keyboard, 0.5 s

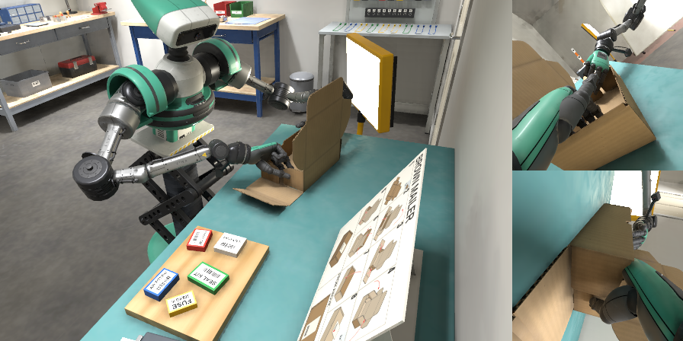R 66 574 899, 77 50 -40, 50 -7 86, 0, tips 14 40 123, 24 51 126, 6 51 124, -10 43 56, -22 41 51. L 164 567 1079, -27 88 -38, 52 47 72, 0, tips 55 -104 75, 21 -65 126, 3 -62 126, -14 -60 122, -34 -55 107. Base. Camera 616, -3 53 85, 100 5 0

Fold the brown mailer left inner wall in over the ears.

L> middle 1 9 -5 ring 2 16 -9 little 4 8 -3
